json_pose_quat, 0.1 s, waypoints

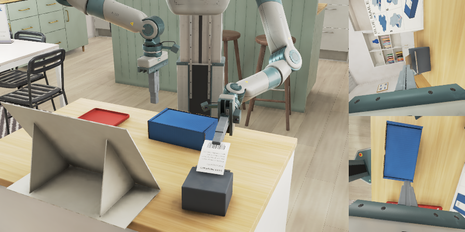R 544 -106 147, 0 0 -100, 94 -34 0, 0. L 817 134 129, 97 -15 -21, -21 3 -98, 0. Base. Camera 1872 182 674, -90 -15 -40, -15 99 -2
{"right": {"position": [0.544, -0.106, 0.147], "rotation": [0.001, 0.819, 0.574, -0.002], "gripper": 0.000}, "left": {"position": [0.817, 0.134, 0.129], "rotation": [0.408, -0.506, 0.591, -0.478], "gripper": 0.000}, "base": [0.000, 0.000, 0.000]}

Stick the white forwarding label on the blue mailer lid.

{"right": {"rotation": [0.000, 0.819, 0.574, -0.002]}, "left": {"position": [0.751, 0.124, 0.141]}}
